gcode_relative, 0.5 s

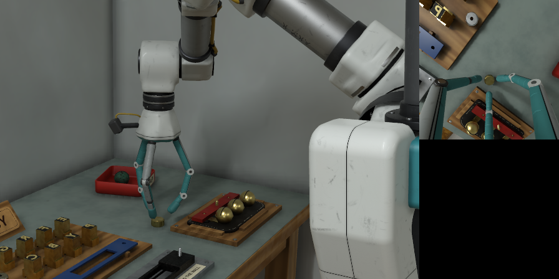R 603 -290 37, 0 0 -100, 31 -95 0, 37, tips 0 -25 200, 22 13 199, -22 13 199. Base. Camera -209 690 534, 56 -79 -27, -81 -58 3

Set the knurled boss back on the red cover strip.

G91 G1 X0.7 Y0.2 Z-17.9 A0.0 B0.0 C0.0 S37.1
